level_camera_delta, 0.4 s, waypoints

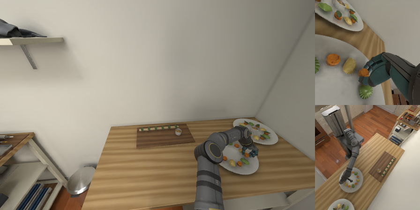R 575 651 453, 0 100 0, 98 0 -18, 23, tips 13 21 104, 18 57 105, 3 57 105. Base. Camera 689, 0 52 85, 100 0 0

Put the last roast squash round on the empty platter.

R501515499500500500497t500502500i500500501m500499501 B500500500
